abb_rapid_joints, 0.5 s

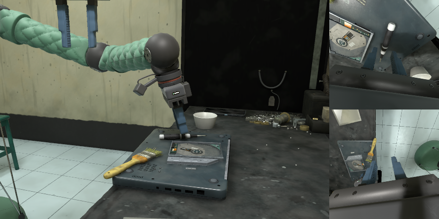R joints 98 50 -87 88 94 -99 -66, 864 -358 286, 0 0 -100, -97 -26 0, 36. L joints 72 2 -67 56 48 -93 71, 1005 -105 60, 24 11 -97, -40 92 0, 34. Torso joints 537. Camera 1162 -847 292, -26 94 -24, 96 27 0
T_ROB_R: MoveAbsJ [97.6,49.9,-86.9,88.1,94.4,-98.9,-66.4], vmax, fine, tool0;
T_ROB_R: g_MoveTo 36.5;
T_ROB_L: MoveAbsJ [72.4,2.0,-66.8,56.2,47.8,-92.6,70.8], vmax, fine, tool0;
T_ROB_L: g_MoveTo 34.5;
Set_torso [537.3];

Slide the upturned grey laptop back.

T_ROB_L: MoveAbsJ [71.9,6.7,-66.5,67.5,49.3,-97.9,75.3], vmax, fine, tool0;
